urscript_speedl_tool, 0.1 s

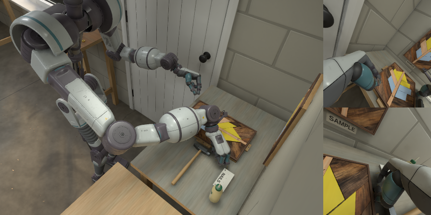R 314 1037 630, 3 100 -9, 37 -10 -93, 2, tips 24 42 133, 27 75 135, 9 54 93. L 232 951 1031, 22 47 -86, -94 -11 -31, 0, tips 20 -49 152, 26 -65 155, 9 -54 85. Base. Camera 1897, 2 73 69, 100 -3 0

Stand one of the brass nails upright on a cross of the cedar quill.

speedl(in_tool([-0.002, 0.001, 0.012, 0.00, 0.00, 0.00]), a=5) # right
rq_move(250) # right
set_thumb([0.000, 0.000, 0.000]) # right
set_index([0.000, 0.000, 0.000]) # right
set_middle([0.000, 0.000, 0.000]) # right
speedl(in_tool([0.000, 0.000, 0.000, 0.00, 0.00, 0.00]), a=5) # left
rq_move(255) # left
set_thumb([0.000, 0.000, 0.000]) # left
set_index([0.000, 0.000, 0.000]) # left
set_middle([0.000, 0.000, 0.000]) # left
set_base([0.000, 0.000, 0.00])
